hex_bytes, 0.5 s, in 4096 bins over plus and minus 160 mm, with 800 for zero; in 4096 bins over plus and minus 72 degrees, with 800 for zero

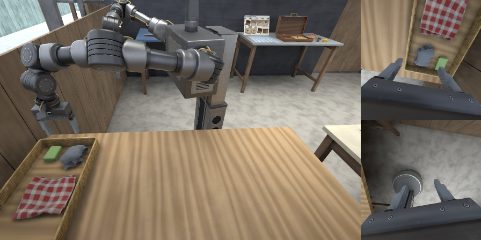R -391 481 1093, 0 100 0, -43 0 90, 66. L -449 478 534, 0 100 0, -100 0 -9, 91. Base. Camera 683, 2 61 79, 100 -3 0

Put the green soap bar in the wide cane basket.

8008008008008008006558097F77D78008008002B3800800800
